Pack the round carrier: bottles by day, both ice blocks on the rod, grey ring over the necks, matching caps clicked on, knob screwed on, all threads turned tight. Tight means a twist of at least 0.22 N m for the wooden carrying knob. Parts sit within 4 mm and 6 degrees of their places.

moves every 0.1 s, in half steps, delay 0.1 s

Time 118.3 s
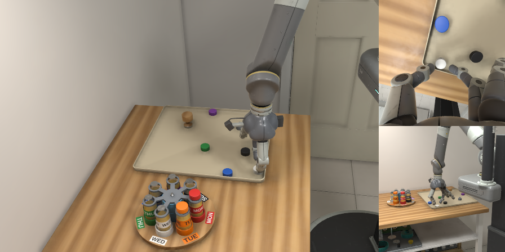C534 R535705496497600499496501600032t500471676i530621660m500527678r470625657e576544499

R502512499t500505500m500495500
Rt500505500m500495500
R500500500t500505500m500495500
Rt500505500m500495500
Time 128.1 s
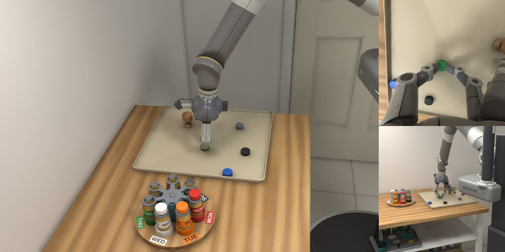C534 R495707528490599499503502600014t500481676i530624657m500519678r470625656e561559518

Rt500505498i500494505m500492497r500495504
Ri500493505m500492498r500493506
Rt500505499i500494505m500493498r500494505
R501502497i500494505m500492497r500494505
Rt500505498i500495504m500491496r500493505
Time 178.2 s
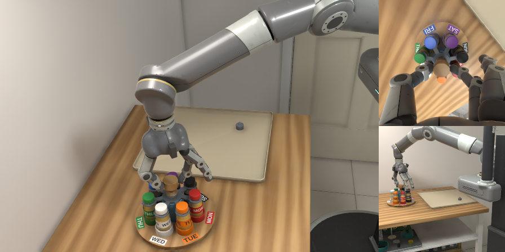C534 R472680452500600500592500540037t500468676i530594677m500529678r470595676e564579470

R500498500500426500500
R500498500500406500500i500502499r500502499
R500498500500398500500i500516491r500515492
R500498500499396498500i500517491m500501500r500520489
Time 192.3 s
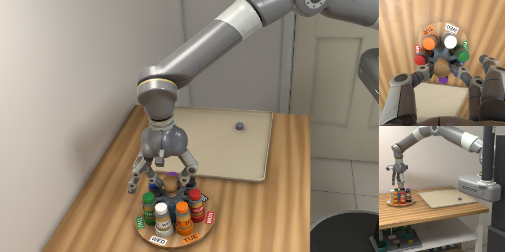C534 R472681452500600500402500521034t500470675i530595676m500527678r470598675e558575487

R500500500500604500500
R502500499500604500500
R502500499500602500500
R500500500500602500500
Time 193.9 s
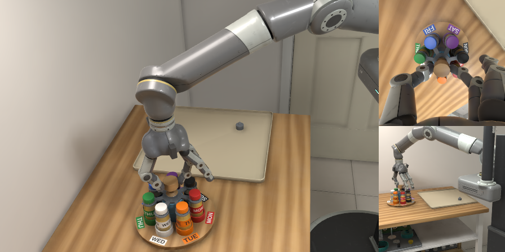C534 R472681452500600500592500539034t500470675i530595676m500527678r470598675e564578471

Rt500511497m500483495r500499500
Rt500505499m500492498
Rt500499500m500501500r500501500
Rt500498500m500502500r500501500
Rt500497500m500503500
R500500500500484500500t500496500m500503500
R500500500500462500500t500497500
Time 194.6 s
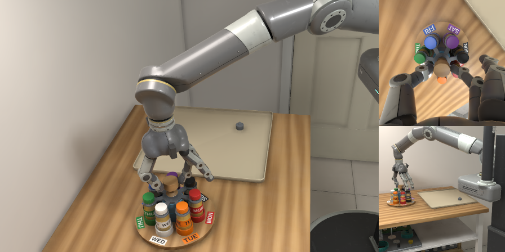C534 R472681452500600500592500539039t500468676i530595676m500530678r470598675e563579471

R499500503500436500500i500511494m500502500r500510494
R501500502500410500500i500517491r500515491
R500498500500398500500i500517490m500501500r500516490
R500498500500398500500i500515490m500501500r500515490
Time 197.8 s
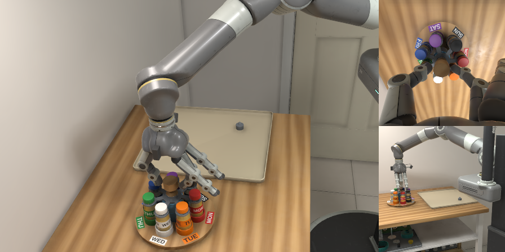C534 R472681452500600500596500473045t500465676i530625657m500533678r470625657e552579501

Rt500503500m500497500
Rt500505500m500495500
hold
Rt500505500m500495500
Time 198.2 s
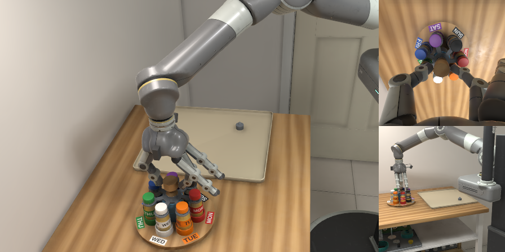C534 R472681452500600500596500473039t500468676i530625657m500530678r470625657e552579501

R500500500t500499500m500495500
Rt500504499i500499501m500494498r500499501
Rt500508498i500494505m500487496r500495504
Rt500514496i500493506m500481493r500492507
Rt500513496i500492506m500482494r500492506
R500498500500506500500t500513496i500492506m500481494r500492506
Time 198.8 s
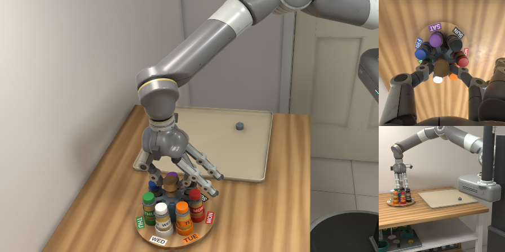C534 R472681452500600501596500473035t500469676i530620661m500527678r470621661e552579501

R500498500500514500500i500492506r500492506
R500498500500518500500i500492505r500492505
R500498500500518500500i500492505r500492505
R500498500500518500500i500492505r500492505
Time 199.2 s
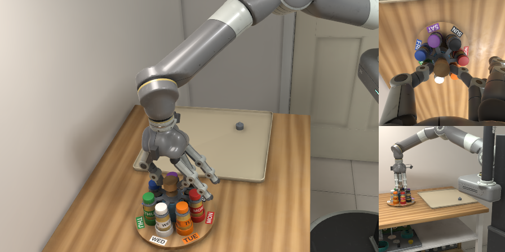C534 R472681452500600501593500464034t500470675i530611668m500527678r470611668e552579501

R500498500500520500500i500492505r500492505
R500500500500548500500i500492505r500492504
R500500500500580500500
R500498500500596500500
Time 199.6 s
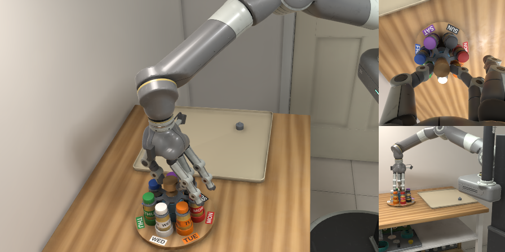C534 R472681452500600500582500443034t500470675i530601674m500527678r470601674e552579500

R500500500500598500500i500499500r500496502
R500500500500598500500
R500500500500598500500
R500500500500600500500i500498501
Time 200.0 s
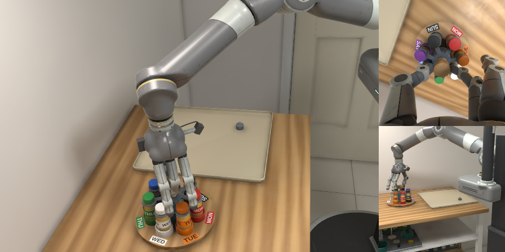C534 R472681452501600500522500402034t500470675i530598675m500527678r470596676e553578496

R501500502500602500500
R501500502500602500500
R500500500502604499500
R500500500502604499500
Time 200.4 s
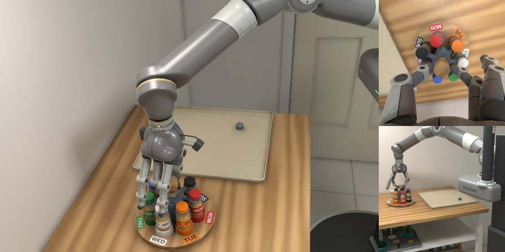C534 R472681452500600500447500415034t500470675i530596676m500527678r470595677e555576493

R501500502500602500500e506494489
R501500502500602500500
R500500500500604500500
R500500500500604500500
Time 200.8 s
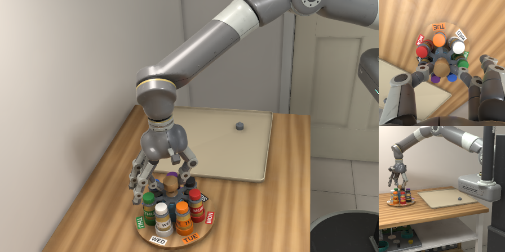C534 R472681452501600500402501480034t500470675i530596676m500527678r470595677e556576489

R502500499500602500500
R500500500502602499500
R500500500502604499500
R500500500500604500500
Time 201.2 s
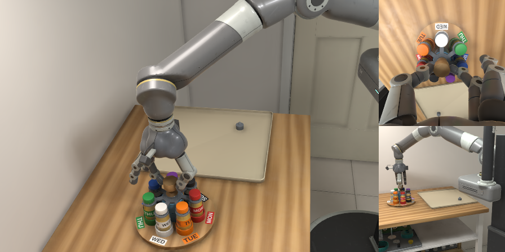C534 R472681452501600500417501556034t500470675i530596676m500527678r470595677e558576484

R501500502500602500500
R500500500500602500500
R500502500502602499500
R500502500502602499500
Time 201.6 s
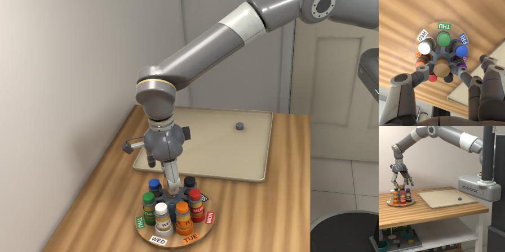C534 R472681452500600499483501598034t500470675i530596676m500527678r470595677e560576480

R500502500500604500500
R501502502501604502500
R500502500502602499500
R500502500500588500500e505506487
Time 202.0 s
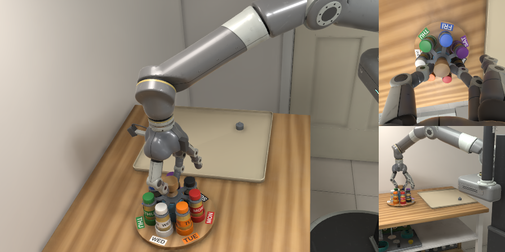C534 R472681452500600500559500581034t500470675i530596676m500527678r470595677e562577474

R500500500500568500500
R500500500500542500500
hold
hold
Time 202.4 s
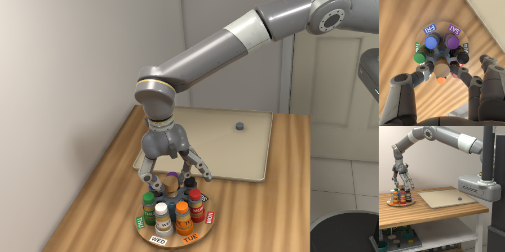C534 R472681452500600500592500540034t500470675i530596676m500528678r470595677e563579471

Rt500512497i500499500m500482494
R500500500500500500500t500506499m500491498
Rt500499500i500501500m500500501
Rt500498500i500501500m500502500
R500502500500498500500t500497500m500503500
R501502502500478500500t500497499m500503499
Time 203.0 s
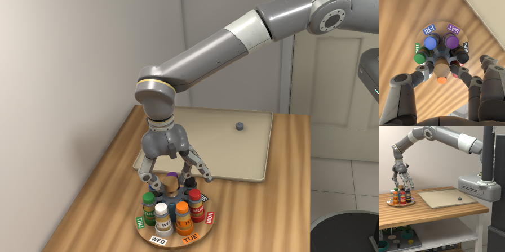C534 R472681452500600500592500539037t500468676i530596676m500529679r470595677e563579471

R501500502500454500500t500497500
R500498500500426500500t500498500i500510494m500502500r500511494
R500498500500406500500i500516491m500502500r500517491
R498500501500398500500i500516490r500517490
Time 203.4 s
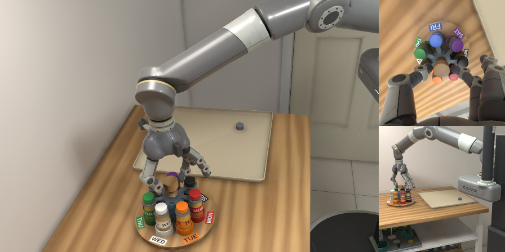C534 R472681452500600500573500568043t500466675i530598675m500532678r470596676e562578473

R500500500498396501500t500499500i500516489r500516489
R500500500498398501500i500513490r500513490
R501498502500398500500i500510492r500511491
R500498500500398500500i500506495
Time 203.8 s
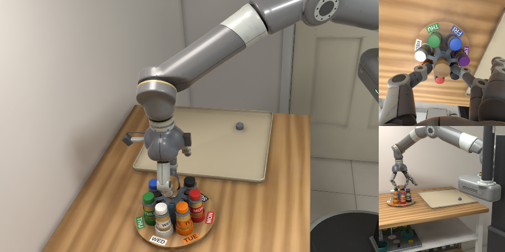C534 R472681452500600500503500600045t500465675i530618662m500533678r470618663e561576478

R500498500499398498500
R500500500499396498500
R500500500500398500500r500501499
R500500500500398500500
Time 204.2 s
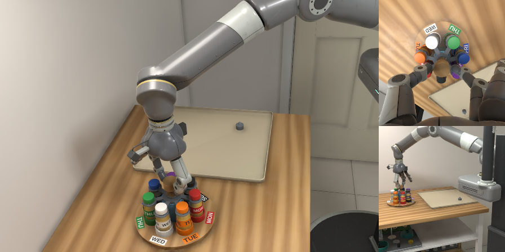C534 R472681452500600500430500571045t500465675i530625657m500533678r470624657e558576483

R500500500500398500500
R501500502499398498500
R501500502499398498500
R501500502500398500500
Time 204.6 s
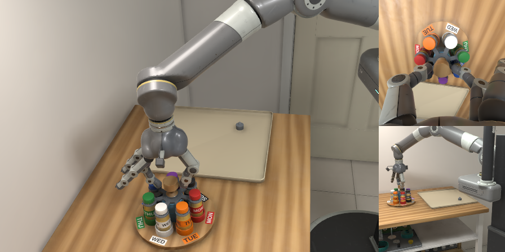C534 R472681452500600500400500500045t500465675i530625657m500533678r470625657e557576488

R500500500500398500500
R500498500498396501500
R500498500498398501500
R500498500500400500500
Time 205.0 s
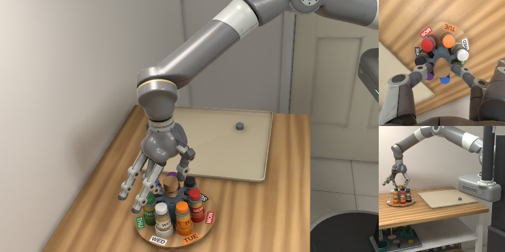C534 R472681452500600500430500428045t500465675i530625657m500533678r470625657e555576492

R500500500502402499500
R500500500500402500500
R500500500500402500500
R501500502500402500500
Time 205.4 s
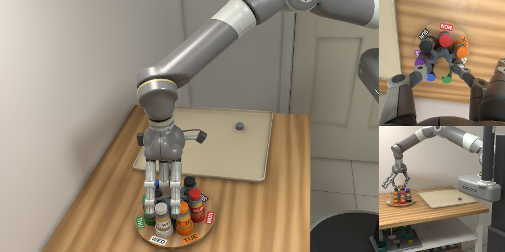C534 R472681452500600500501500400045t500465675i530625657m500533678r470625657e554577496

R500500500500402500500
R500500500500404500500
R500500500500404500500
R500500500500414500500e492510517
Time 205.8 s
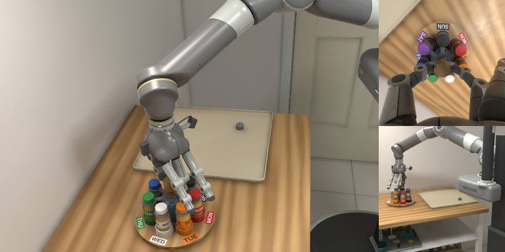C534 R472681452500600500569500428045t500465675i530624657m500533678r470625657e553578499

R500500500500434500500
R500500500500460500500
hold
hold
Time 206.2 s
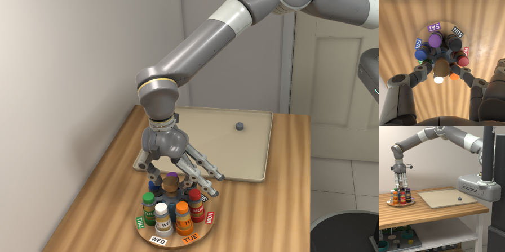C534 R472681452500600500596500472045t500465675i530624657m500533678r470625657e552579502

hold
Rt500504500m500496500
hold
Rm500496500
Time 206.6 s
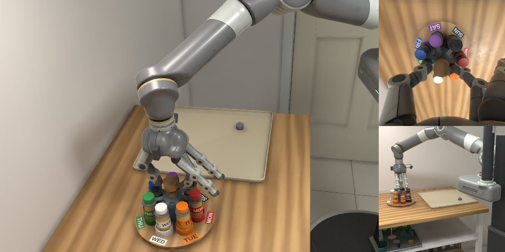C534 R472681452500600500596500472042t500466675i530624657m500532678r470625657e551579502

Rt500504500m500496500
Rt500500501m500496500
Rm500499500
Rt500508498i500498502m500487496r500496503
Rt500518494i500495505m500475491r500493506
R498500501500504500500t500523491i500492507m500467486r500492506
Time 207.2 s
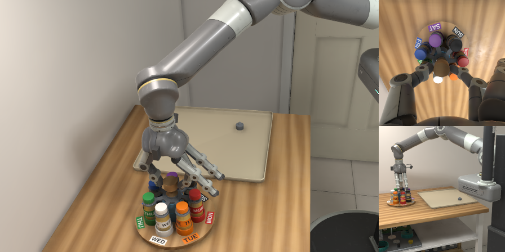C534 R472681452500600500596500472035t500469676i530624658m500527678r470623658e551579502

R498500501500522500500i500492507r500492506
R500498500500544500500t500523492i500492506m500467486r500492506
R500498500500568500500i500492506r500492505
R500498500500586500500i500493505r500492505
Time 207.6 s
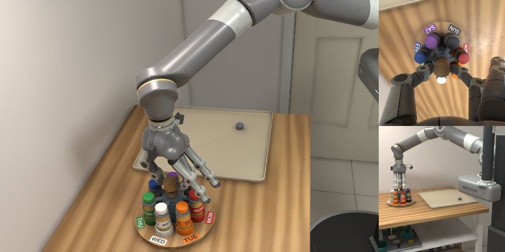C534 R472681452500600500586500449033t500471675i530614666m500527677r470613666e552579501

R500498500500592500500t500522492i500493504m500466486r500492505
R500498500500594500500i500497502r500493504
R500498500503594501500i500497502r500493504
R500498500503594501500i500495503r500493504
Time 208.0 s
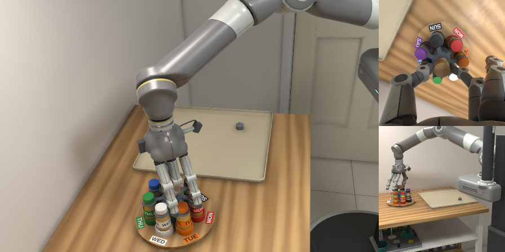C534 R472681452500600500532500405033t500471675i530607670m500527677r470604671e553578498

R500500500500594500500i500497502r500494503
R501500502500594500500r500494503
R501500502500594500500i500499500
R500500500502594499500i500500499
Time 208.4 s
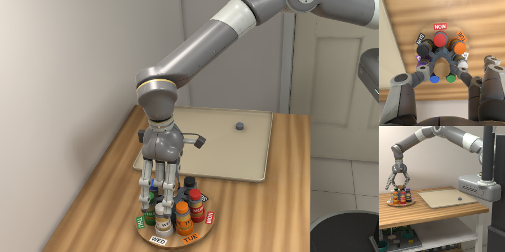C534 R472681452500600500460500408033t500471675i530604672m500527677r470596675e554577494

R500500500502594499500i500499500
R500500500500594500500i500496502
R500500500500594500500i500494503
R500500500502594499500e507500486
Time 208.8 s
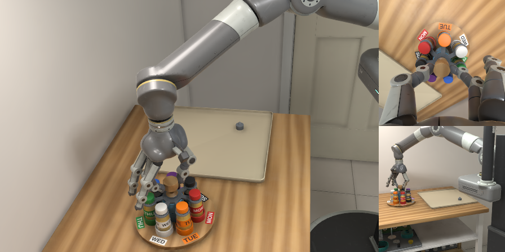C534 R472681452500600499409500458033t500471675i530601674m500527677r470595676e556576491

R500500500502594499500
R500500500500590500500i500497501
R500500500500574500500
R500500500502556499500
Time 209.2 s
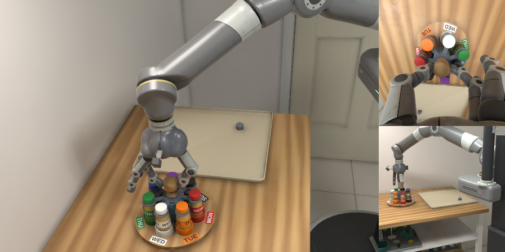C534 R472681452500600500403500526033t500471675i530596676m500527677r470595676e557576487

R500500500502550499500
R500500500500548500500
R500500500500548500500
R500500500500548500500
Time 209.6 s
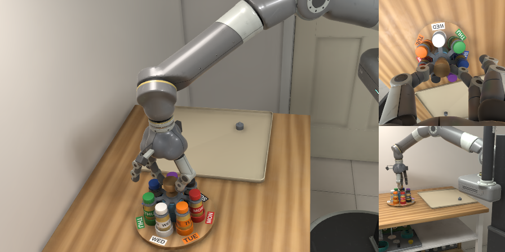C534 R472681452500600500421500561033t500471675i530595676m500527677r470595676e558576484

R500500500500550500500
R500500500500550500500
R500500500500550500500
R500500500500546500500
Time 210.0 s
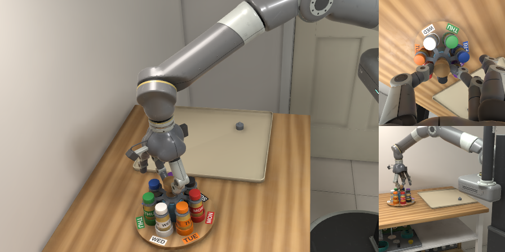C534 R472681452500600500449500586033t500471675i530595676m500527677r470595676e559576482

R501500502499534498500
R501500502499524498500
R500500500500494500500
R500500500501486502500
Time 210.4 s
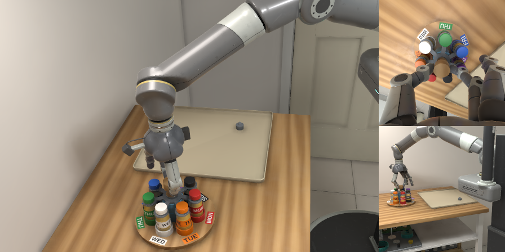C534 R472681452501600500467500595033t500471675i530595676m500527677r470595676e559576480

hold
hold
hold
R500500500500518500500
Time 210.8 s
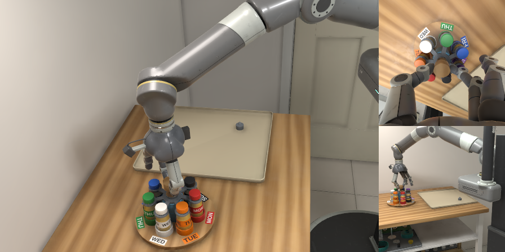C534 R472681452500600500463499593033t500471675i530595676m500527677r470595676e560576481

R500500500500534500500
R500500500500540500500
R500500500500540500500
R500500500500526500500
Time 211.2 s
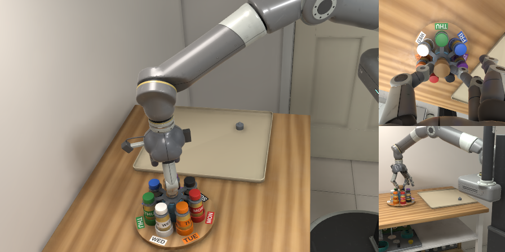C534 R472681452500600501486499599033t500471675i530595676m500527677r470595676e560576479

hold
hold
R503500501499516498500
R503500501499528498500
